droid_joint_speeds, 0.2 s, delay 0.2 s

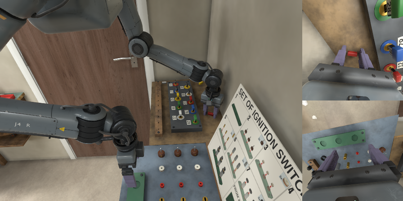R joints -58 16 -7 128 -5 -69 22, 90 -236 108, 0 0 -100, 0 100 0, 94. L joints 8 0 -16 63 -8 -70 80, 434 146 -12, 0 0 -100, -83 55 0, 40. Torso joints 681. Base. Camera 211 -603 652, -8 80 -59, 99 2 -10

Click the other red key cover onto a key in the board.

[0.00, 0.00, 0.00, 0.00, 0.00, 0.00, 0.00, 0.00, 0.00, 0.00, 0.00, 0.00, 0.00, 0.00, 0.00, 1.00, 0.000, 0.000, 0.000, 0.00]
